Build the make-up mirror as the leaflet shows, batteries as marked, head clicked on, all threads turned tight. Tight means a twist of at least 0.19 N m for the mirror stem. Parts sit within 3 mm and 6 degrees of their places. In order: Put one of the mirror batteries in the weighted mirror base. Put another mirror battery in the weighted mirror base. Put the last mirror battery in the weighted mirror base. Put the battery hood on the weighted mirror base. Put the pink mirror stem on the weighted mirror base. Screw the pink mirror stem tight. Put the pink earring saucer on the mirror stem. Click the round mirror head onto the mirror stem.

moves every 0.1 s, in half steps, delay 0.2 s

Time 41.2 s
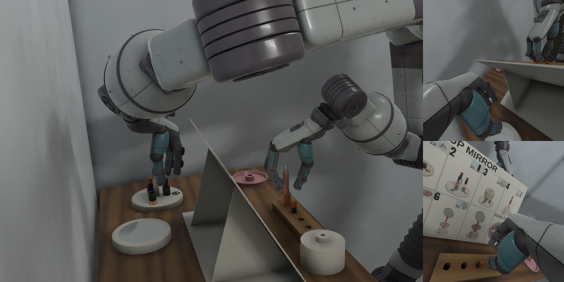C517 R539613515497600502403496523024t521536654i533580654m509580654e644615572 L461596506500600501469500405044t521474653i534410654m509410655e504508390

hold
R500500500
hold
hold
hold
R500512500t500503500i500498500m500497500
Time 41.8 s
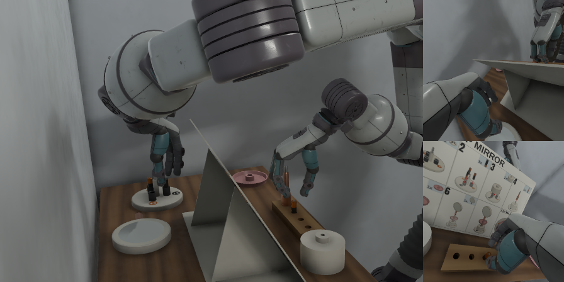C517 R542616513501600500402501520024t521536654i533580654m509580654e646614573 L461596506500600501469500405044t521474653i534410654m509410655e504508390

R502524500t501504499i500499500m500499500
R502532500t500502500m500499500
R500532500t500502500m500499500
R500526500t500505499i500498500m500497499
R502520500t500499500i500499500m500499500
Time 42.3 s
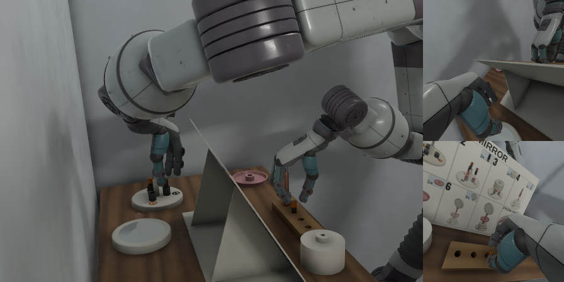C517 R542621513501600500402501520019t521539653i533579654m509578654e648614575 L461596506500600501469500405044t521474653i534410654m509410655e504508390

Rt500498500
hold
Rt500499500
hold
Rt500501500i500499500m500499500
Rt500505500i500496500m500495500
hold
Rt500504500i500496500m500495500
